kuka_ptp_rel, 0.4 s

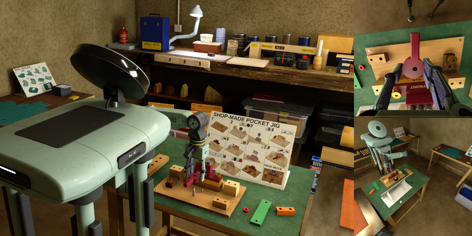R joints -42 104 63 135 61 98 87, 483 -147 959, 0 0 -100, 10 100 0, 48. Torso joints 618. Base. Camera -629 -658 1691, 82 45 -36, 49 -87 2

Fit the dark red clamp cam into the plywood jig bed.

PTP_REL {A1 1.33, A2 -3.84, A3 2.21, A4 1.68, A5 3.85, A6 1.06, A7 12.66}
GRIP(38.6)
